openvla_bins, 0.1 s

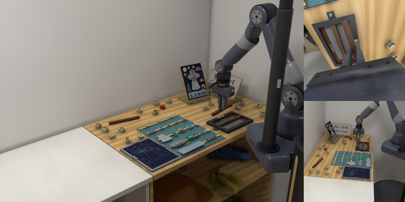R 363 31 1874, 4 91 41, -70 -26 66, 15. Base. Camera 844, -1 -92 -39

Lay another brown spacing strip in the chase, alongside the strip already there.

130 134 130 129 130 129 25 128 128 128
